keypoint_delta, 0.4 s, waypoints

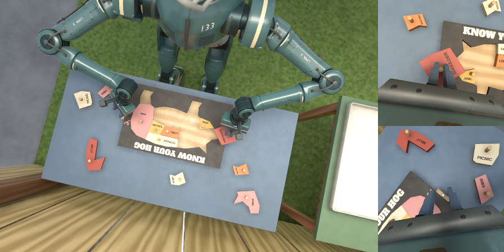R -300 1153 152, -38 88 -29, -61 0 79, 32. L 180 1153 57, -13 90 -42, -95 1 31, 12. Base. Camera 1245, 1 100 8, 100 -1 0

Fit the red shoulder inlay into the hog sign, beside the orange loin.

R416501529490499507498500512 L481500477469500531447501515 B500500500
